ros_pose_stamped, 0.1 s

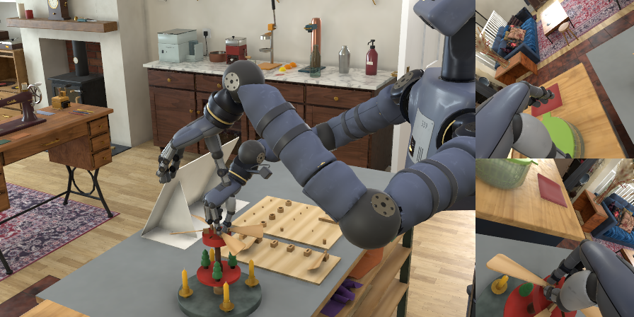R 592 -122 227, 3 10 -99, 87 49 7, 0, tips 15 36 124, 17 52 126, 6 44 68, -10 42 60, -22 40 55. L 610 225 521, 0 0 -100, -94 34 0, 96, tips 15 12 123, 21 -106 124, 4 -106 125, -13 -107 122, -28 -104 102. Base. Camera 511 1235 930, 2 -94 -35, -100 -1 -3
right_pose: {position: {x: 0.5919, y: -0.1219, z: 0.2272}, orientation: {x: -0.500, y: -0.864, z: -0.049, w: 0.011}}
right_gripper: {position: 0.0000}
right_thumb: {thumb_x: 0.0149, thumb_y: 0.0356, thumb_z: 0.1245}
right_index: {index_x: 0.0165, index_y: 0.0518, index_z: 0.1257}
right_middle: {middle_x: 0.0064, middle_y: 0.0442, middle_z: 0.0681}
right_ring: {ring_x: -0.0098, ring_y: 0.0417, ring_z: 0.0602}
right_little: {little_x: -0.0215, little_y: 0.0404, little_z: 0.0550}
left_pose: {position: {x: 0.6103, y: 0.2250, z: 0.5215}, orientation: {x: 0.573, y: -0.819, z: 0.001, w: 0.001}}
left_gripper: {position: 0.0960}
left_thumb: {thumb_x: 0.0151, thumb_y: 0.0120, thumb_z: 0.1231}
left_index: {index_x: 0.0211, index_y: -0.1057, index_z: 0.1242}
left_middle: {middle_x: 0.0040, middle_y: -0.1062, middle_z: 0.1253}
left_ring: {ring_x: -0.0125, ring_y: -0.1069, ring_z: 0.1215}
left_little: {little_x: -0.0281, little_y: -0.1044, little_z: 0.1022}
base: {forward: 0.0000, left: 0.0000, turn_left: 0.000}

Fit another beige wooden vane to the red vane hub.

right_pose: {position: {x: 0.5924, y: -0.1231, z: 0.2221}, orientation: {x: -0.501, y: -0.863, z: -0.060, w: 0.031}}
right_thumb: {thumb_x: 0.0153, thumb_y: 0.0405, thumb_z: 0.1233}
right_index: {index_x: 0.0178, index_y: 0.0480, index_z: 0.1237}
right_middle: {middle_x: 0.0064, middle_y: 0.0442, middle_z: 0.0682}
right_ring: {ring_x: -0.0098, ring_y: 0.0416, ring_z: 0.0597}
right_little: {little_x: -0.0212, little_y: 0.0404, little_z: 0.0552}
left_pose: {position: {x: 0.6104, y: 0.2253, z: 0.5213}, orientation: {x: 0.573, y: -0.819, z: 0.001, w: 0.001}}
base: {forward: 0.0000, left: -0.0002, turn_left: 0.000}
